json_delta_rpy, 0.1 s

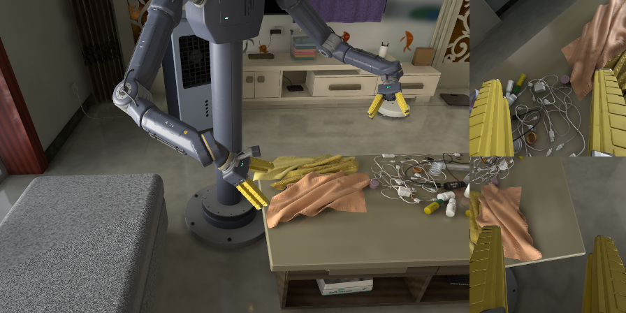R 650 -289 782, 40 66 -64, 68 -68 -29, 110. L 595 413 796, 53 -67 -51, -85 -44 -30, 110. Camera 1270 -849 1455, -68 48 -56, 58 82 -1

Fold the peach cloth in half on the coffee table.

{"right": {"position": {"x": -2.9, "y": 4.9, "z": -9.0}, "rotation": {"roll": -0.4, "pitch": -0.7, "yaw": 0.3}}}
